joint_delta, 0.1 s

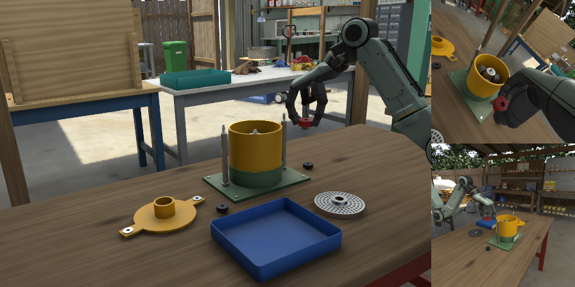R joints 9 22 119 5 -105 -5, 631 -55 193, 0 0 -100, 100 -3 0, 36, tips 19 28 149, 31 82 150, 8 84 150, -14 52 67. Torso joints 625. Camera 217 865 459, 60 -74 -32, -79 -62 -4

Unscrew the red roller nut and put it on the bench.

R529436519515538476485t501512498i499495499m500493498r500500500
